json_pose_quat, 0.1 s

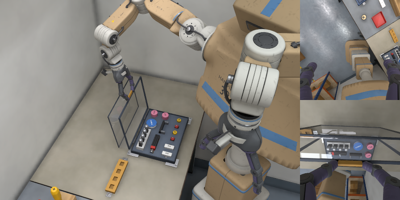R 150 -526 251, -15 25 -96, -86 -51 0, 46, tips 0 -31 146, 0 31 146. L 378 142 666, 2 0 -100, 0 -100 0, 126, tips 0 75 146, 0 -74 147. Base. Camera 766 337 1275, -46 -53 -71, -75 66 -1
{"right": {"position": [0.150, -0.526, 0.251], "rotation": [0.073, -0.860, 0.488, 0.129], "gripper": 0.046, "thumb": [0.000, -0.031, 0.146], "index": [0.000, 0.031, 0.146]}, "left": {"position": [0.378, 0.142, 0.666], "rotation": [0.002, 1.000, 0.000, 0.009], "gripper": 0.126, "thumb": [0.000, 0.075, 0.146], "index": [0.000, -0.074, 0.147]}, "base": [0.000, 0.000, 0.000]}

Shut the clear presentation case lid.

{"right": {"position": [0.140, -0.508, 0.253], "rotation": [0.073, -0.860, 0.488, 0.130], "gripper": 0.029, "thumb": [0.000, -0.008, 0.138], "index": [0.000, -0.003, 0.133]}, "left": {"position": [0.378, 0.143, 0.666]}}
